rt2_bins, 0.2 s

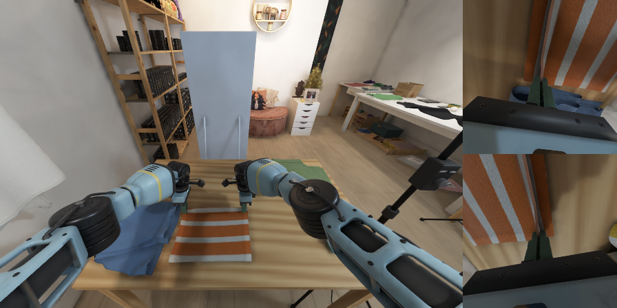R 585 -84 313, -15 0 -99, 99 -3 -15, 3. L 592 183 315, -15 1 -99, -99 5 15, 3. Base. Head -3 34. Camera 149 -4 920, 82 -4 -57, -5 -100 0

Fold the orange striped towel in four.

0 128 128 128 128 128 128 255 128 128 128 128 128 128 255 128 128 128 128 128
